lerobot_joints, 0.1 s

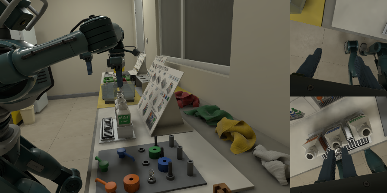R joints 108 25 -93 98 -74 92 -86, 435 -64 228, 1 0 -100, -36 -93 0, 14. L joints 103 70 -79 124 -73 107 -134, 344 287 252, 1 0 -100, -18 -98 0, 65. Torso joints 320. Base. Camera 241 -903 392, 33 91 -26, 93 -36 -5
{"right_j1.pos": 107.6, "right_j2.pos": 25.4, "right_j3.pos": -93.5, "right_j4.pos": 98.4, "right_j5.pos": -74.3, "right_j6.pos": 91.8, "right_j7.pos": -85.9, "right_grip.pos": 12, "left_j1.pos": 103.4, "left_j2.pos": 70.2, "left_j3.pos": -78.9, "left_j4.pos": 123.6, "left_j5.pos": -72.7, "left_j6.pos": 106.6, "left_j7.pos": -133.7, "left_grip.pos": 59, "t1.pos": 319.8, "forward.pos": 0.0, "left.pos": 0.0, "turn_left.pos": 0.0}

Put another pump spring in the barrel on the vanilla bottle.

{"right_j1.pos": 106.3, "right_j2.pos": 24.4, "right_j3.pos": -93.9, "right_j4.pos": 98.4, "right_j5.pos": -75.6, "right_j6.pos": 90.4, "right_j7.pos": -86.2, "right_grip.pos": 10, "left_j1.pos": 103.4, "left_j2.pos": 70.3, "left_j3.pos": -78.9, "left_j4.pos": 123.6, "left_j5.pos": -72.7, "left_j6.pos": 106.6, "left_j7.pos": -133.8, "left_grip.pos": 59, "t1.pos": 319.8, "forward.pos": 0.0, "left.pos": 0.0, "turn_left.pos": 0.0}
